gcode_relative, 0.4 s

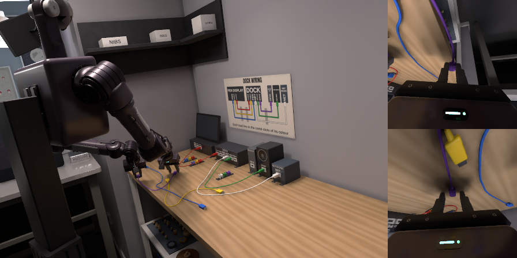R 575 87 26, 46 24 -86, -46 89 0, 36. L 414 198 48, 32 40 -86, -78 63 0, 17. Base. Camera -378 -948 554, 73 65 -22, 63 -76 -15

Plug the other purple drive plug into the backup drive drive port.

T1 G91 G1 X-0.1 Y0.3 Z-8.0
T2 G91 G1 X0.0 Y0.0 Z0.0 A0.0 B0.0 C0.0 S0.0
